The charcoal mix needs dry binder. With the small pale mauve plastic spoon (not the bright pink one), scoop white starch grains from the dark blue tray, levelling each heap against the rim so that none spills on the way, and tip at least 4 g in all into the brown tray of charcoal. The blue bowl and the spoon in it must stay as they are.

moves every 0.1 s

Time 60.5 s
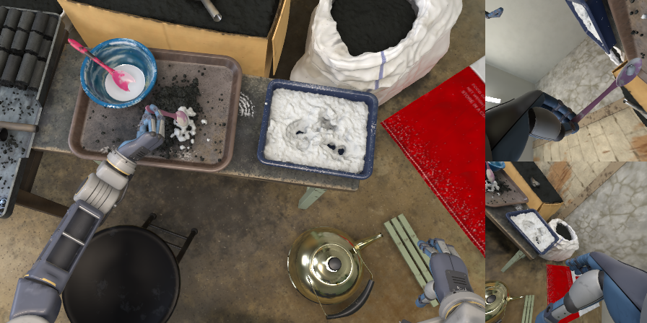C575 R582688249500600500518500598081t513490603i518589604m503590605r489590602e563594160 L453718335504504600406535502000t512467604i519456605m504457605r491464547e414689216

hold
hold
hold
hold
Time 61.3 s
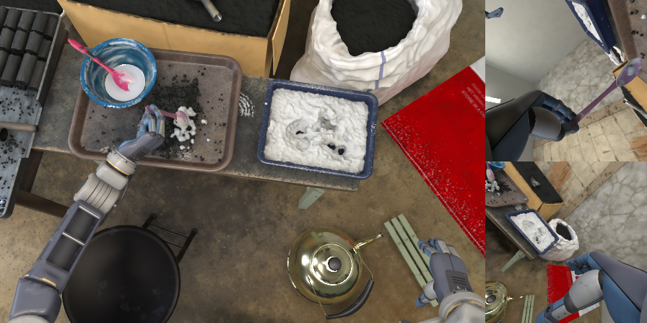C575 R582688249500600500518500598081t513490603i518589604m503590605r489590602e563594160 L453718335504504600406535502000t512467604i519456605m504457605r491464547e414689216

hold
hold
hold
hold
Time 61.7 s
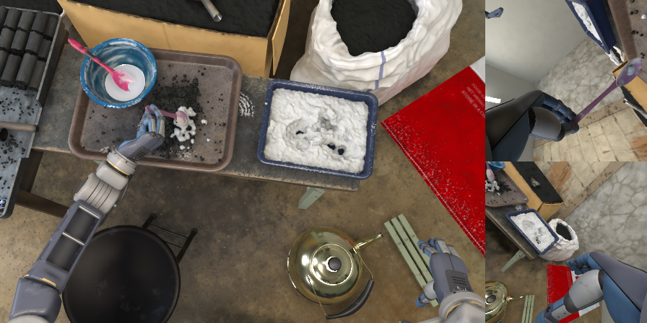C575 R582688249500600500518500598081t513490603i518589604m503590605r489590602e563594160 L453718335504504600406535502000t512467604i519456605m504457605r491464547e414689216

hold
hold
hold
hold
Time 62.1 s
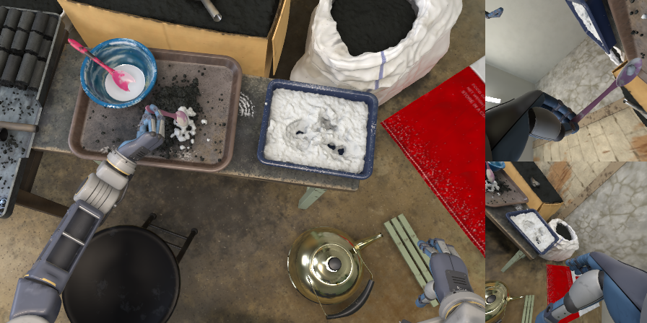C575 R582688249500600500518500598081t513490603i518589604m503590605r489590602e563594160 L453718335504504600406535502000t512467604i519456605m504457605r491464547e414689216

hold
hold
hold
hold
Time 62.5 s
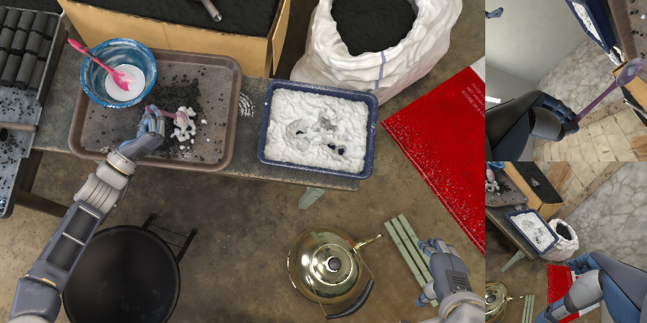C575 R582688249500600500518500598081t513490603i518589604m503590605r489590602e563594160 L453718335504504600406535502000t512467604i519456605m504457605r491464547e414689216

hold
hold
hold
hold
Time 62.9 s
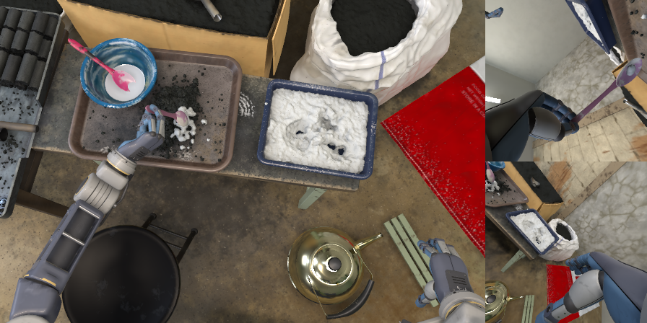C575 R582688249500600500518500598081t513490603i518589604m503590605r489590602e563594160 L453718335504504600406535502000t512467604i519456605m504457605r491464547e414689216

hold
hold
L501498499
L506496500500501504500
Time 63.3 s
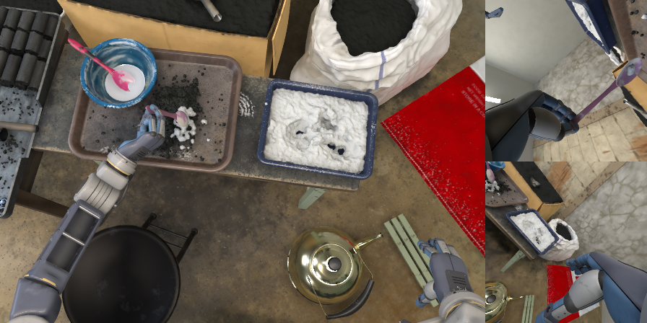C575 R582688249500600500518500598081t513490603i518589604m503590605r489590602e563594160 L453718335504505600406535502000t512467604i519456605m504457605r491464547e414689216

L511492500500501508500
L520489500500501513500e500486501
L526487500500500516500
L531486500499501518500
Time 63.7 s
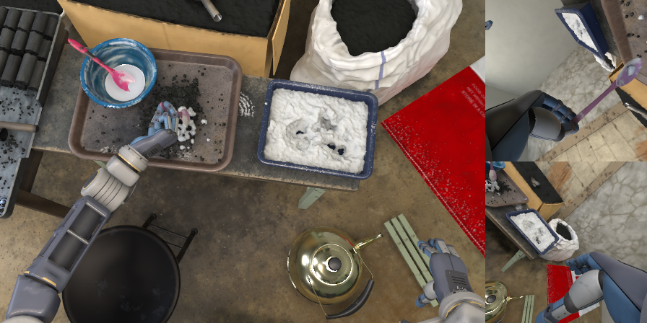C575 R582688249500600500518500598081t513490603i518589604m503590605r489590602e563594160 L462714335504506600401515503000t512468604i519456605m504457605r491464547e415684217

L534487500499501519500
L537490500499501520500
L539492500499502520500
L539494499499502519500
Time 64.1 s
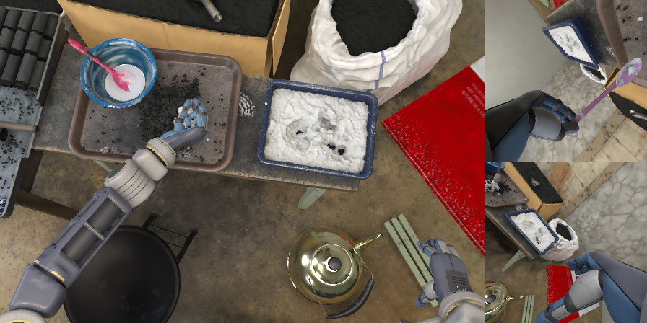C575 R582688249500600500518500598081t513490603i518589604m503590605r489590602e563594160 L476710336504508600401490504000t512468604i519456605m504457605r491464547e417675220

L540495499500503519500
L540497497500506518500
L541497496500509517500i499508497m500509495
L538499494500511516500
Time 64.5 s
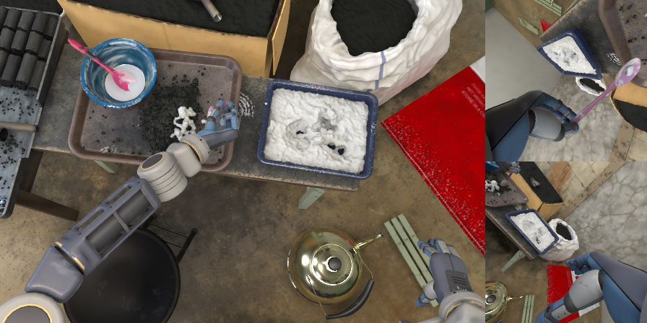C575 R582688249500600500518500598081t513490603i518589604m503590605r489590602e563594160 L493709335509510599408464512000t512468604i519456605m504457605r491464547e424667228

L536500492501513515500
L534501490502514513500
L532502488502515512500
L530503487502515512500
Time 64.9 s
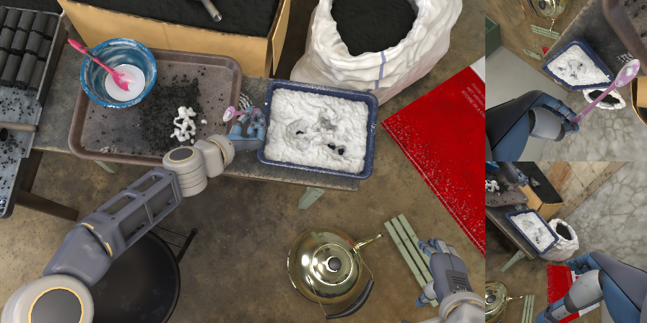C575 R582688249500600500518500598081t513490603i518589604m503590605r489590602e563594160 L508710331527512596421446529000t512468604i519456605m503457605r491464547e437650234

L529503486503515512500e528477510
L527505485504516511500
L526506484504516511500
L525507484505516510500
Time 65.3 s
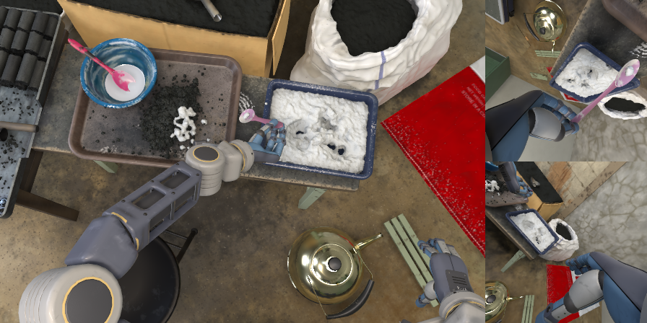C575 R582688249500600500518500598081t513490603i518589604m503590605r489590602e563594160 L521713325546513588440432542000t512468604i519456605m503457605r491464547e448642238

L525508484506516510500
L524510484506516510500
L525511483507516509500
L524513483507516508500
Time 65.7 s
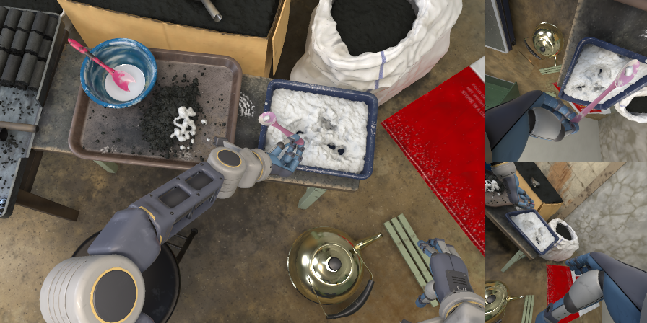C575 R582688249500600500518500598081t513490603i518589604m503590605r489590602e563594160 L533718317566513574463420547000t512468604i519456605m503457605r491464547e455640241

L523514484508516508500
L522515484508516507500
L520516485508516507500
L518517486508517506500
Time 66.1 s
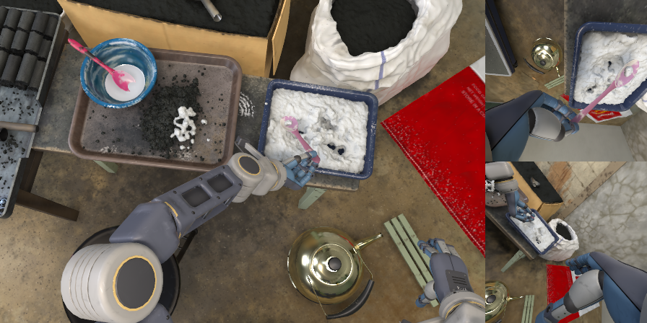C575 R582688249500600500518500598081t513490603i518589604m503590605r489590602e563594160 L543725310580513558483411543000t512468604i519456605m503457605r491464547e461642245

L516519488509517505500
L511522489509517504500
L508525490509516503500
L500530493507514502500
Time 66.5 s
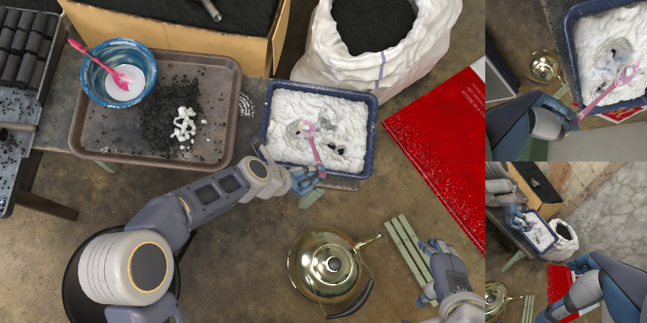C575 R582688249500600500518500598081t513490603i518589604m503590605r489590602e563594160 L547734306591512541496406535000t512468604i519456605m503457605r491464547e463649250

L494534495506511501500e491534510
L493531497504507501500
L495525498502503501500
L498516500501501500500
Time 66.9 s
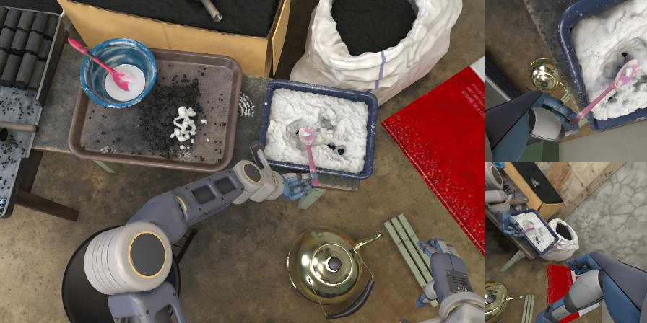C575 R582688249500600500518500598081t513490603i518589604m503590605r489590602e563594160 L545747304595511531502404529000t512468604i519456605m503457605r491464547e460661253

L499510500
L500504499t500483494i498509496m502509495
hold
L500499500
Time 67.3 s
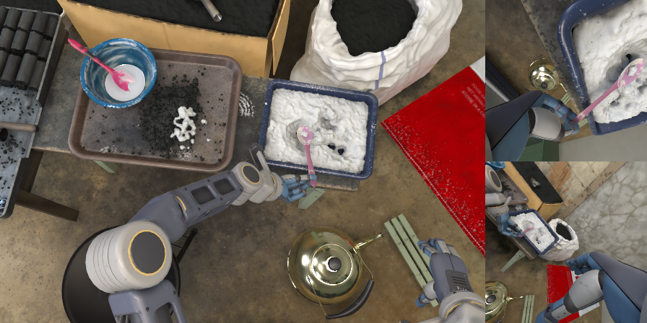C575 R582688249500600500518500598081t513490603i518589604m503590605r489590602e563594160 L545750304595511531501404529000t512468605i519457605m507457605r491464547e460664254

Li498508497m498505498
hold
hold
Lt500482493i499508496m499508496
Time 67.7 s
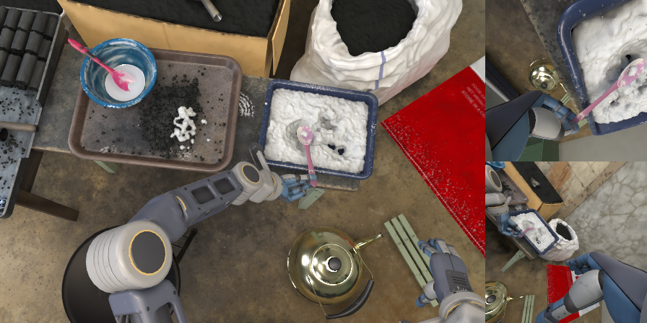C575 R582688249500600500518500598081t513490603i518589604m503590605r489590602e563594160 L545750304595511531501404529000t512468605i519456605m505456606r491464547e460664254

Lt500490497i500505498m500504498
Lt500499500i500501500m500501500
Lt500502500i500498500m500498500
Lt500504500i500496500m500496500
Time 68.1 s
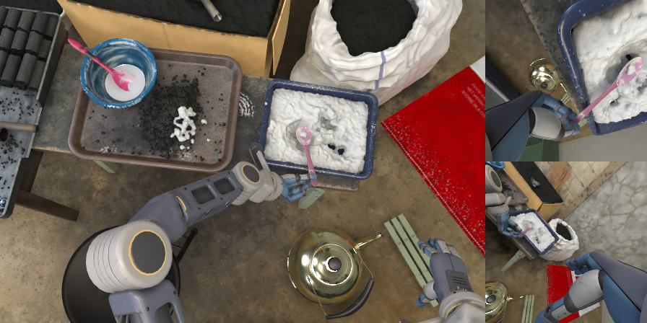C575 R582688249500600500518500598081t513490603i518589604m503590605r489590602e563594160 L545750304595511531501404529002t512470605i519455605m506455606r491464547e460664254

Lt500507499i499492500m500491499r500501502
Li500492500r500502505
Lt500502499i500495500m499495500r500502506
Li501499500r500501505
